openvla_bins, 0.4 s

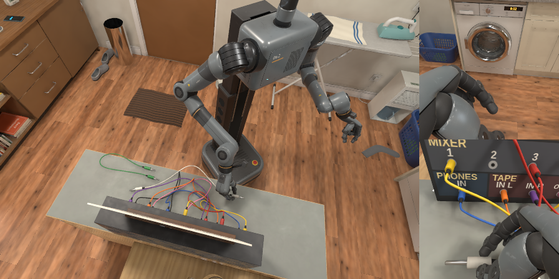R 108 258 1047, 43 61 66, -55 76 -35, 1, tips 17 34 123, 25 59 124, 6 45 65, -14 43 57. L 684 1 1106, -5 91 40, -96 6 -26, 12, tips 17 -27 123, 25 -66 125, 6 -44 75, -13 -40 67. Base. Camera 1076, 5 -52 -85

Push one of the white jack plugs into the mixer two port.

119 117 104 126 156 173 0 128 131 127 127 125 127 128 128 128 128 128 128 128 128 128 128 128 128 32 128 128 128 128 128 128 128 128 128 128 128 128 128 128 128
